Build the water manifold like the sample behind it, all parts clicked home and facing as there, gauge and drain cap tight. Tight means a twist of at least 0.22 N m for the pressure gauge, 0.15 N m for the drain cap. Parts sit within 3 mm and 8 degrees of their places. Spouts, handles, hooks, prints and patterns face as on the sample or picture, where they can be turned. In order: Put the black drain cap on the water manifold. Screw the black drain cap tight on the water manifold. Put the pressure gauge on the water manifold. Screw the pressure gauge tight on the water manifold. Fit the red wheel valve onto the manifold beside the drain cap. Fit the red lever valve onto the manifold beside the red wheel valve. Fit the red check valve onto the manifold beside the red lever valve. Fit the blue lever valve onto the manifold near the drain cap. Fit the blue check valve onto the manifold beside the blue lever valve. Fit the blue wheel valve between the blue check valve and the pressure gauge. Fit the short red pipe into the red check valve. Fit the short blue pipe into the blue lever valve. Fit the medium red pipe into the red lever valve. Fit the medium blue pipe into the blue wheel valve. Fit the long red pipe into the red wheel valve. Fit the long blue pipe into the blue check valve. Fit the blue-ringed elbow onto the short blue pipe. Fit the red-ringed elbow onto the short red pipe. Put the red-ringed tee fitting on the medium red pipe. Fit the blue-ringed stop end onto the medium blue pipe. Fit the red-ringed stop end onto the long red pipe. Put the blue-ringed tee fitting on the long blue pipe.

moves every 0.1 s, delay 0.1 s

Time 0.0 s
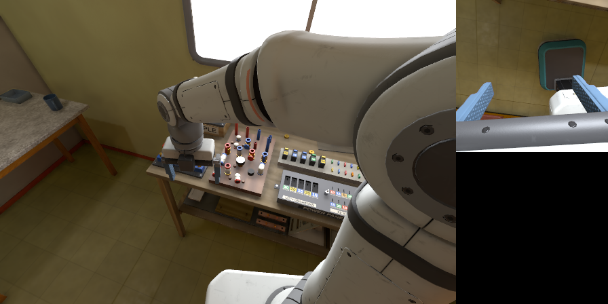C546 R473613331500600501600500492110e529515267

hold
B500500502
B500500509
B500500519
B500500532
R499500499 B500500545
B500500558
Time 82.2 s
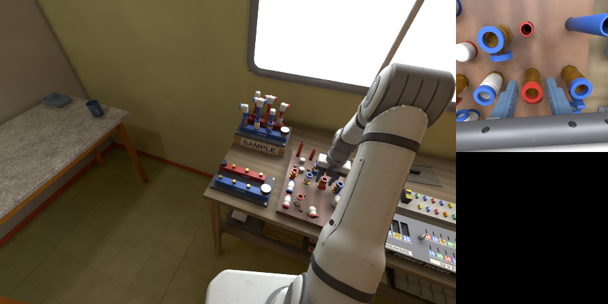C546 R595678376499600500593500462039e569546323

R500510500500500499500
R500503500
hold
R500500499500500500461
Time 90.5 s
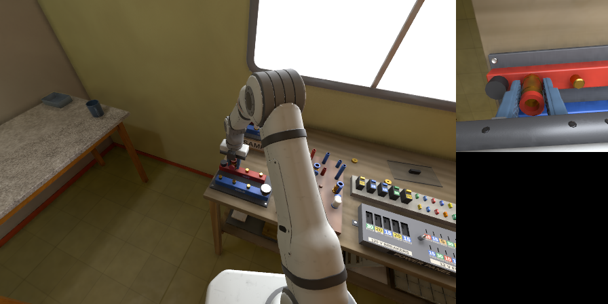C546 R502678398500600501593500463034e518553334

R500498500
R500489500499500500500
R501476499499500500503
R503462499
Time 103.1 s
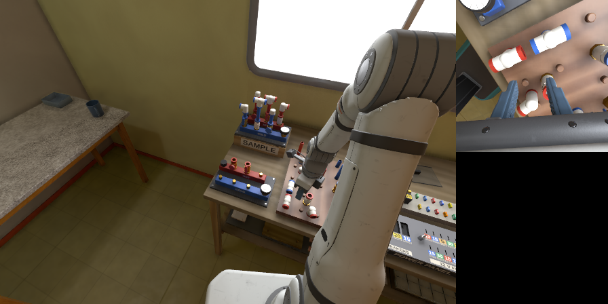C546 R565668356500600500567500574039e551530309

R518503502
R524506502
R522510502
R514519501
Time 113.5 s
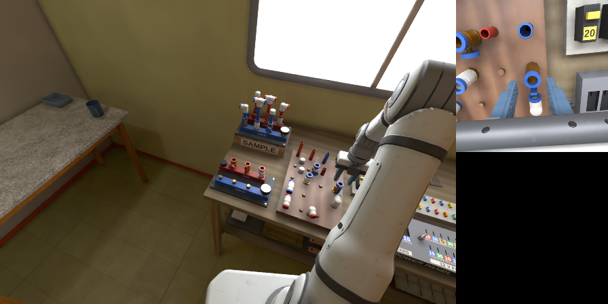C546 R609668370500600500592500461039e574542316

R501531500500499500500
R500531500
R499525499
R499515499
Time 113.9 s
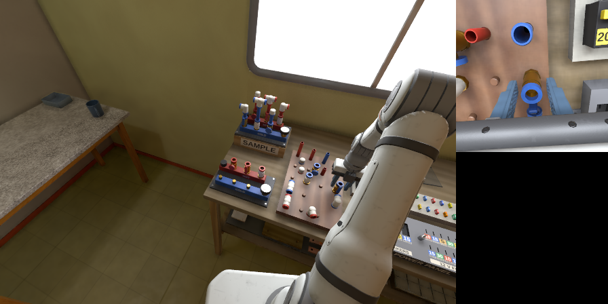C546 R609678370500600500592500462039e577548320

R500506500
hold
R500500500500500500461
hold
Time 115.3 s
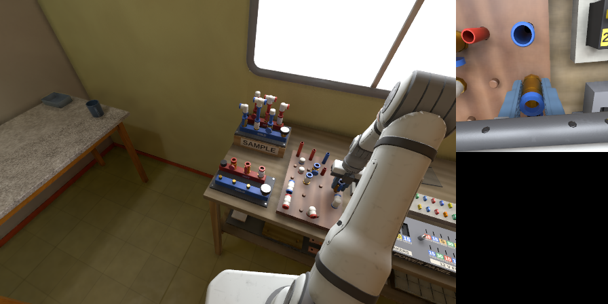C546 R608678370500600500592500462026e577548321

R461467504
R451475506
R445484506499500500500
R443488507
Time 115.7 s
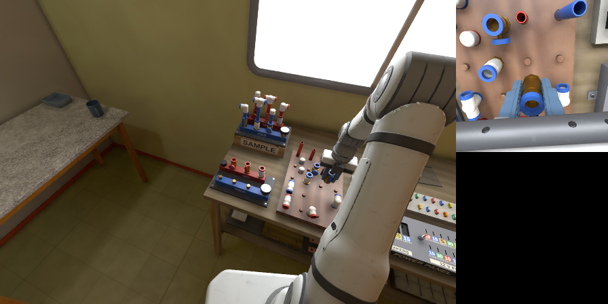C546 R592666372500600500592500462026e566539316

R443492506
R443494506
R443496506
R442496507
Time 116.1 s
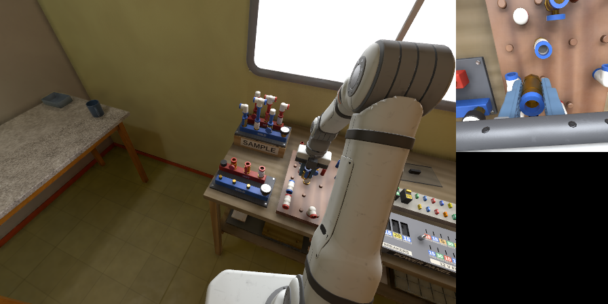C546 R569663375501600500592499462026e554535315

R442497507
R442496507
R443496506
R443496507
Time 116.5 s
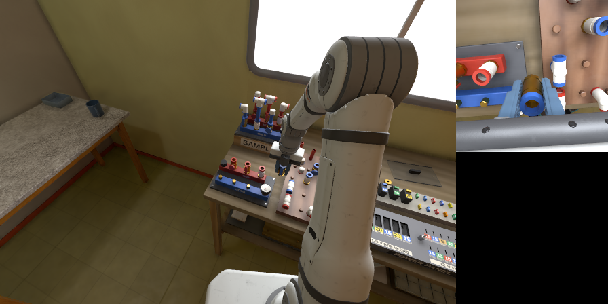C546 R546662377500600500592499462026e542533316

R443497507
R442497507
R442498506
R442499507
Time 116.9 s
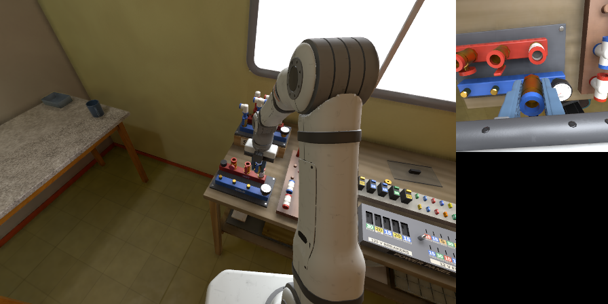C546 R522660380500600500592500462026e531534316

R443502507
R444506507
R446514506
R452521505
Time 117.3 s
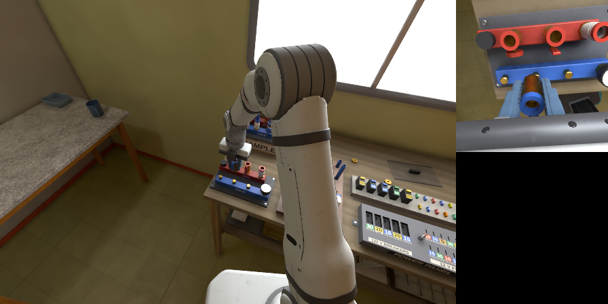C546 R499662382500600500592500462026e520537319

R467525504
R483524502
R495515501
hold
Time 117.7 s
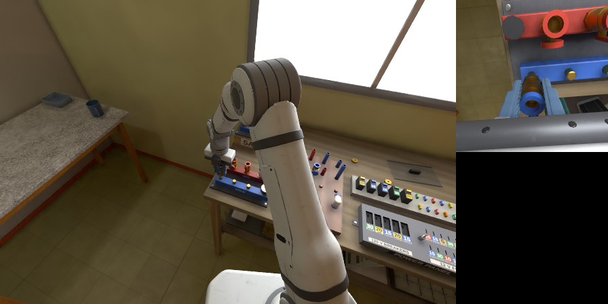C546 R487672384500600499592500462026e511544324

hold
R501499499
hold
hold
R500500500
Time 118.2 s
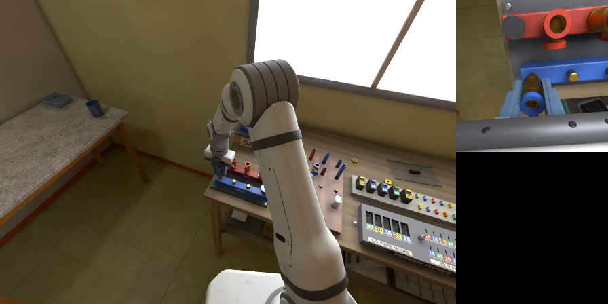C546 R487672384500600500592500462026e510545325

R500503499
R500506499
R500507499
R500506499
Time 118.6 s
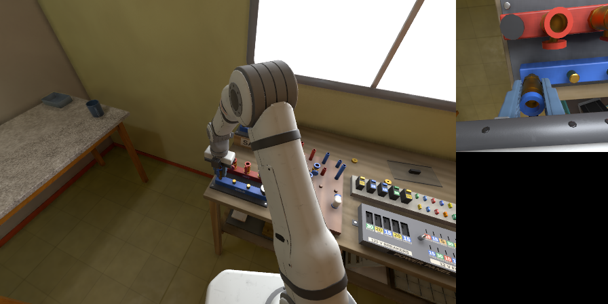C546 R487674384500600500592500462026e510546326

R500506499
R500507500
R500507500
R500507500
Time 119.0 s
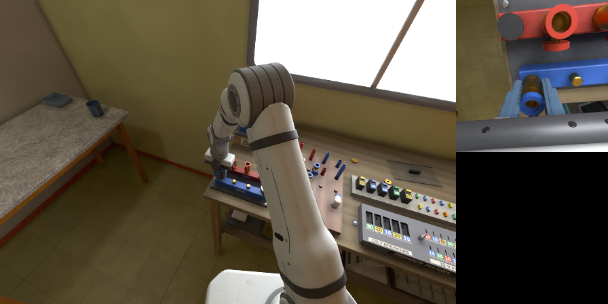C546 R487677383500600500592500462026e510547327

R500506500
R500507500
R500510500
R500513500
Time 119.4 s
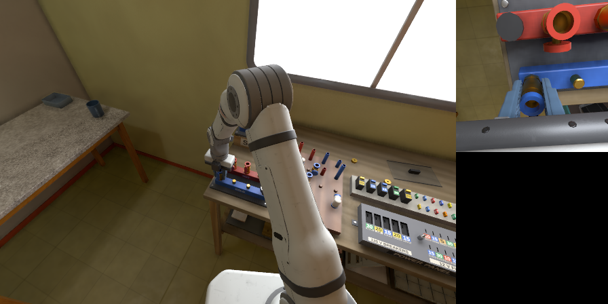C546 R487678384500600500592500462026e509548328

R500515499
R500516500
R500517500
R500518500
hold
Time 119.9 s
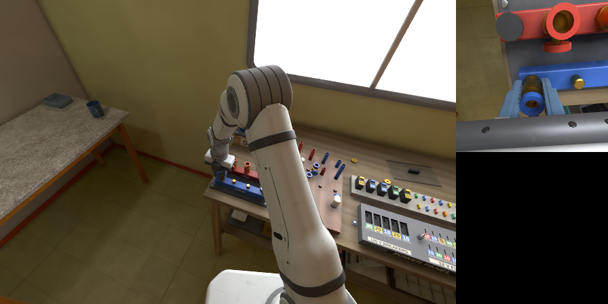C546 R487678385499600500592501462026e509549329

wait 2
R500511500
R500504500
R500500500
R500498500
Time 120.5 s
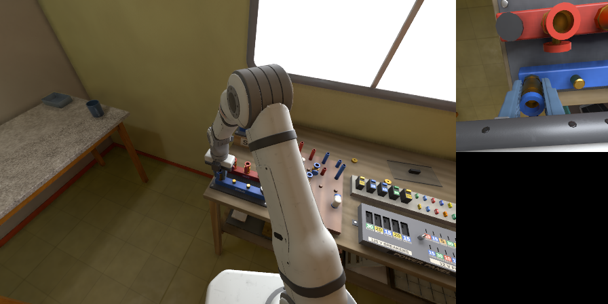C546 R487678384499600500592501462026e509548328

R500497500
hold
hold
R500499500500500500500
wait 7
R500500500500500500510
hold
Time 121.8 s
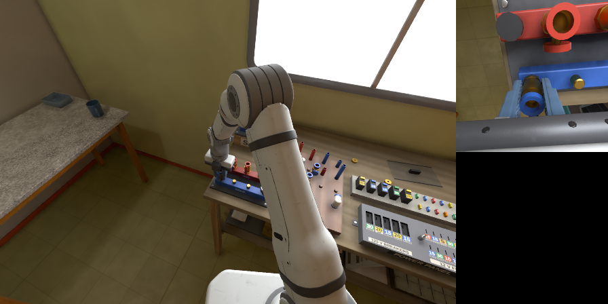C546 R487678383500600500592501462026e509548328

hold
hold
R500497499
R500487499
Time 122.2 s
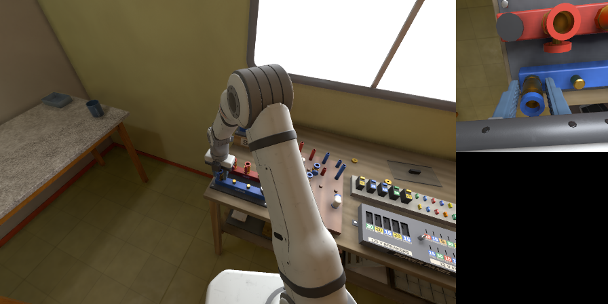C546 R487678384500600500592501462036e509548328

R501474500500499499503
R503459500
R509450500500499500500
R523452499500498500500
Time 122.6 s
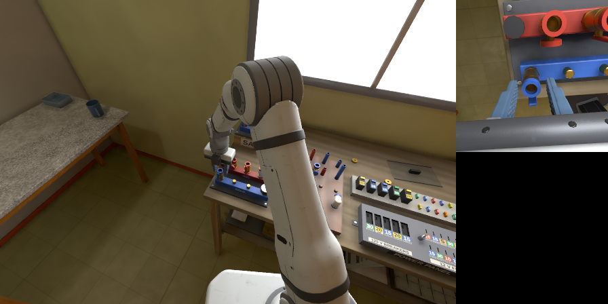C546 R488666383500600500593500463039e511543323

R537462499499497500500
R548475499499497500500
R554485499499498500500
R558494498500498500500
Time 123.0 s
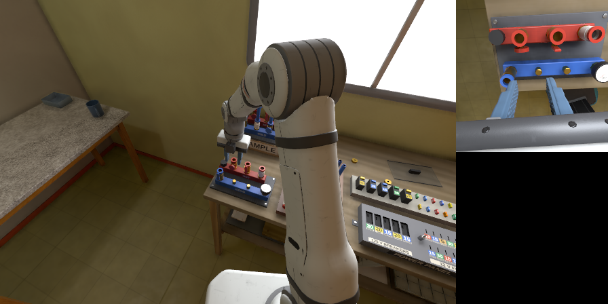C546 R503652383500600500594500466039e520534315

R558500498500497500500
R558505498500497500500
R558507499500497499500
R558508499500497499500
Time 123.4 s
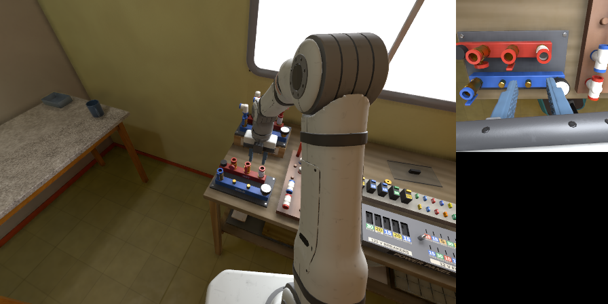C546 R527653383499600500595501469039e531532313

R557509499500497499500
R557510499500497500500
R557510498
R557510498500498500500
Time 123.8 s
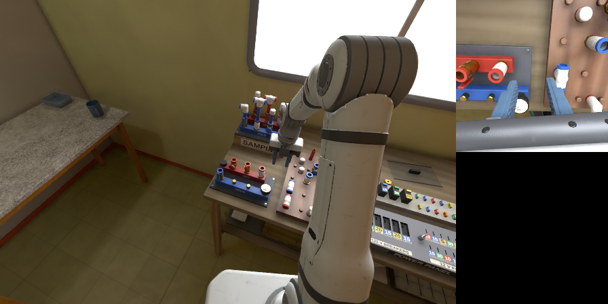C546 R550656382500600500596500474039e541533315

R557511499500497499500
R555513499500497499500
R551517499500497499500
R537519499
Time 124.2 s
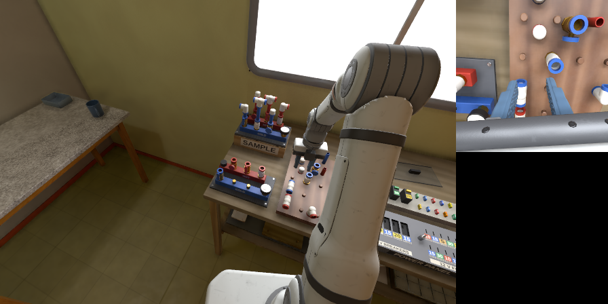C546 R573661382500600500597500477039e553536318

R522519499
R509512500
hold
hold
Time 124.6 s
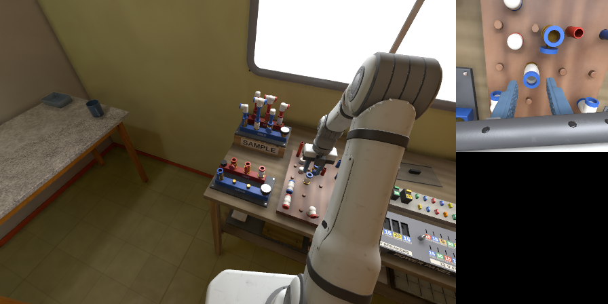C546 R581667382500600500598500478039e559541321

hold
R499501500
R499507499
R499515499
R499526499
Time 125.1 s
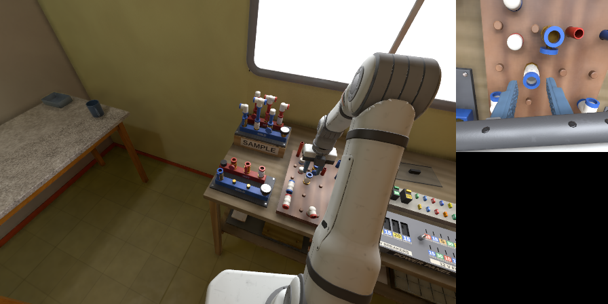C546 R581668382501600500598499478039e559541322

R500532500
R500530500
R500521500
R500511500
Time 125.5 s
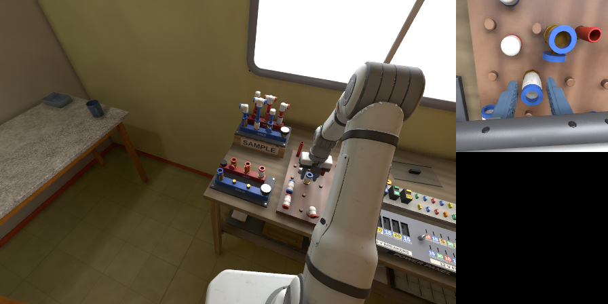C546 R581680381500600499598499478039e561547328

hold
hold
R500499500501499500461
hold
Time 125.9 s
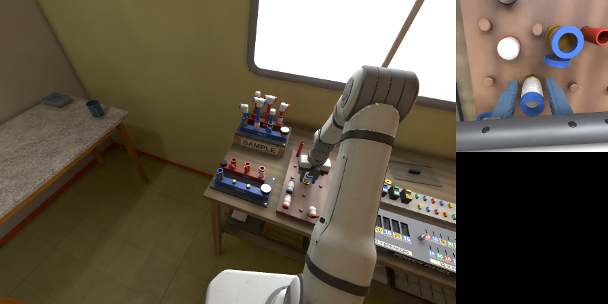C546 R581682382500600500598499478039e562549329

R500499500500500501500
hold
R500500500
hold
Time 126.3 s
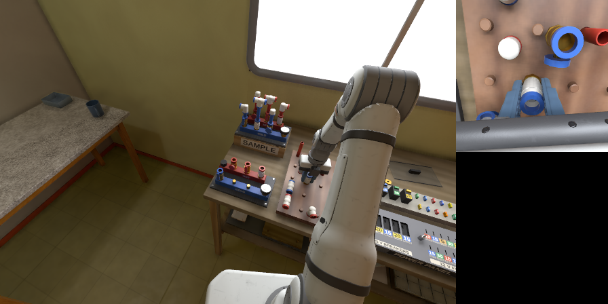C546 R581682382500600500598500479025e562549329

hold
R500490500
R498479499
R487467499
R473463498500499500500
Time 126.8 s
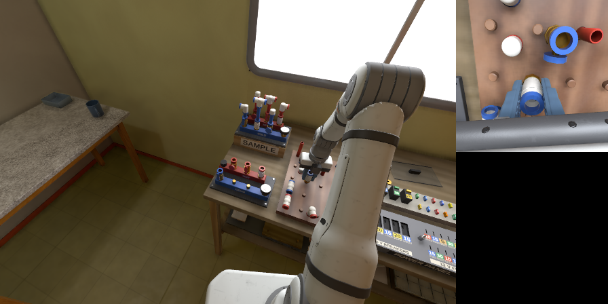C546 R580677381500600500598500479025e561547327

R458466498500498499500
R449474497
R443483497499498500500
R441488497
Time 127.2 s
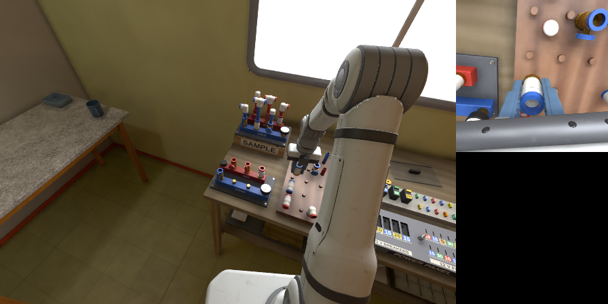C546 R563665381501600500598499480025e551538320

R440491497500498501500
R440493497
R440495497500498501500
R440497497
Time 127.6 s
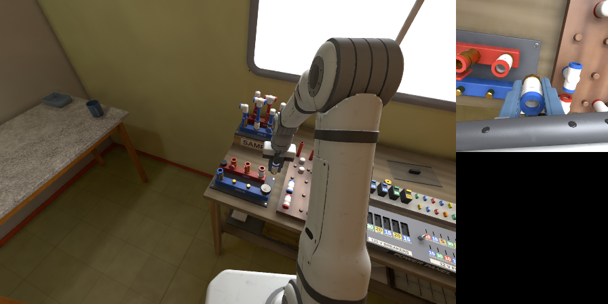C546 R539661379500600500598500483025e539534317

R440500497500499500500
R441504497500499500500
R443512497500498500500
R448519498500498501500
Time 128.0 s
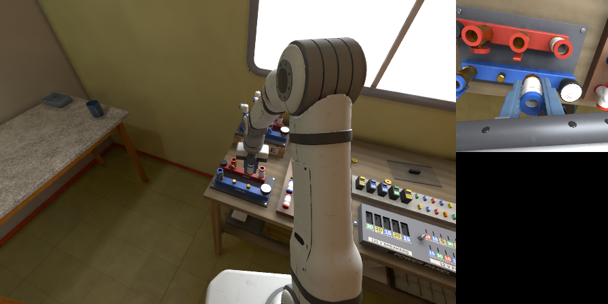C546 R515662378501600500599499485025e527534317

R464525498
R482524499
R495516500
R499506500
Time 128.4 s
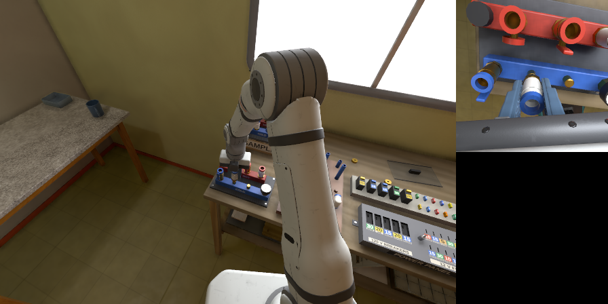C546 R502671377500600500599500486025e518539321

hold
hold
hold
R501502500
R501504500
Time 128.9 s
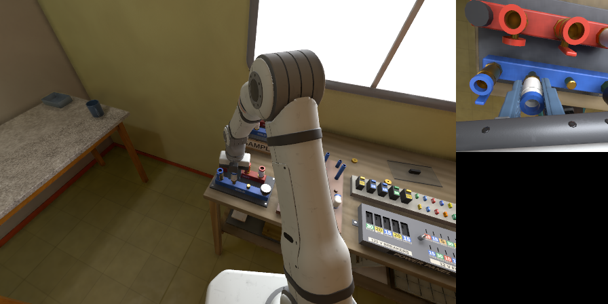C546 R502672377500600500599500486025e518540322

R501506500
R500507500
R500507500
R500507500
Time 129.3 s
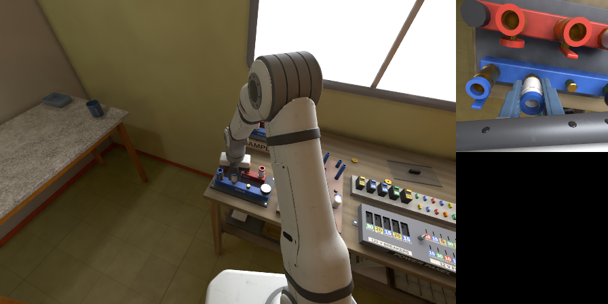C546 R502674377500600500599500486025e518541323

R500507500
R500507500
R500507500
R500507500
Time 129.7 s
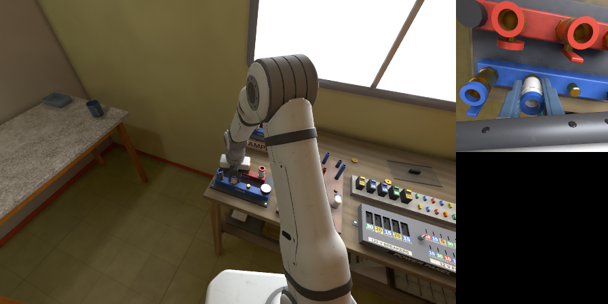C546 R502677377500600500599500486025e517543325

R500509500
R500511500
R500514500
R500515500
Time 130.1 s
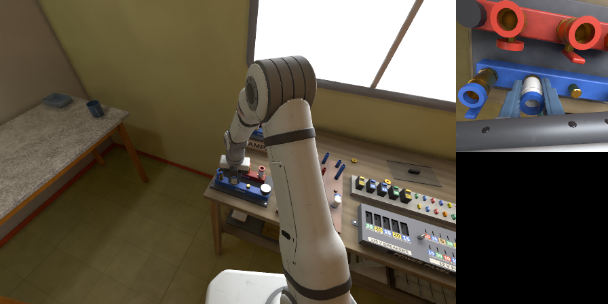C546 R502678378500600500599500486025e517544326

R500516500
R500517500
hold
R500518500
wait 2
R500511500
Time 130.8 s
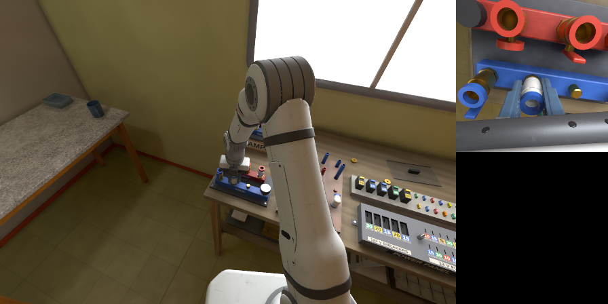C546 R502678379500600501599500486025e516544327

R500504500
R500501500
R500499500
R500498500
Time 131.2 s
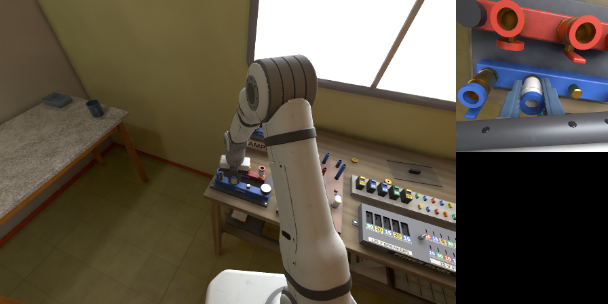C546 R502678378500600501599500486025e517543325

hold
hold
R500500500500500500500
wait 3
R500500500500500500510
hold
hold
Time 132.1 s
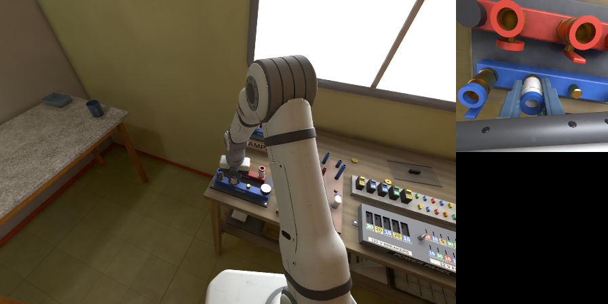C546 R502678378500600501599500486027e517543325

hold
R500496499
R500485499
R501472500499501500504
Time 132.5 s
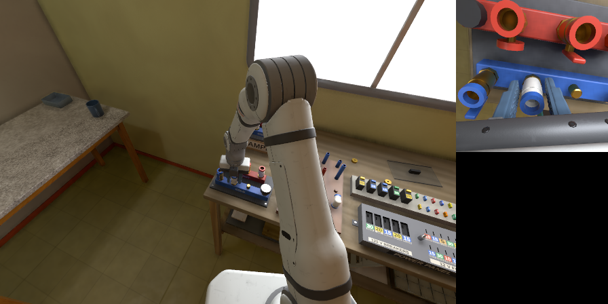C546 R502678377500600501599500486035e517543325

R504458500499503500500
R511452502500506500500
R524454505500508500500
R538464507500510500500
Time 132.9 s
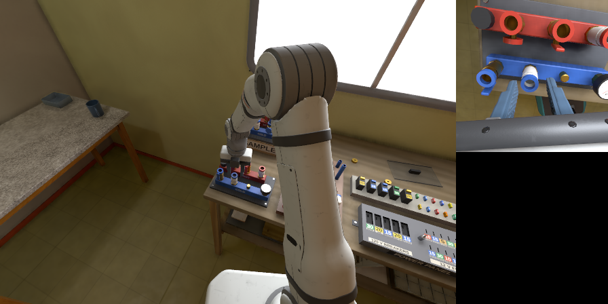C546 R504663378500600500598500482039e520535317

R549477510500511500500
R554487510500511499500
R556495510500510499500
R556501511500510500500
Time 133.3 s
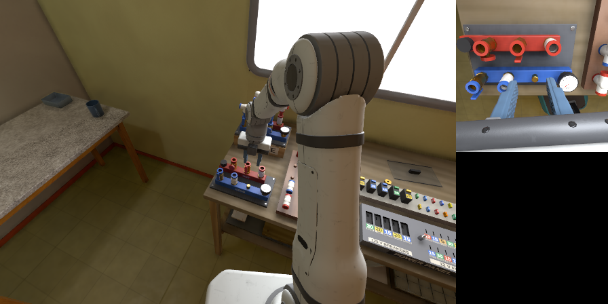C546 R522652381500600500595500468039e530531312

R556506511500511500500
R556508511500511500500
R556509510500511499500
R556509510500510499500
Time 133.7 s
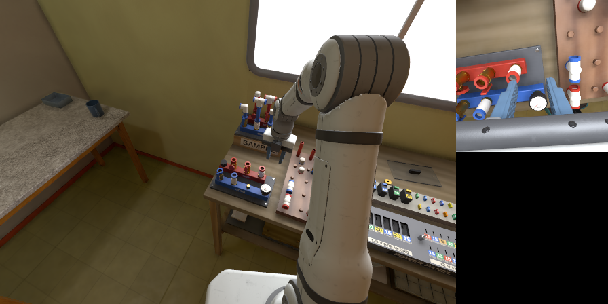C546 R544653386499600500589501454039e540533316

R555510510500510499500
R555510510500510500500
R555510511500511500500
R555511511500511499500
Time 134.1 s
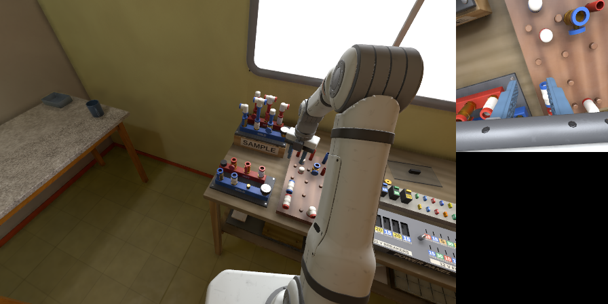C546 R567657390500600500582500442039e551538321

R554514510500511499500
R547517509500509499500
R533520506500507500500
R518518503500504500500
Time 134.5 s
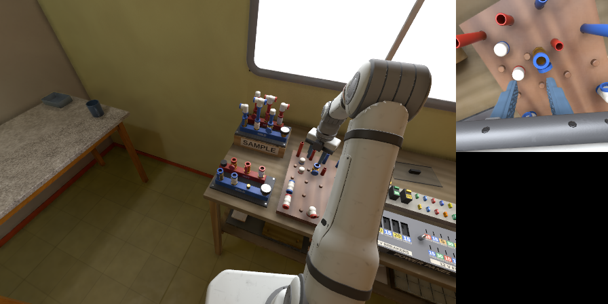C546 R588663394500600500572500431039e562546326

R507510501
R502502500501501499500
hold
R499500500
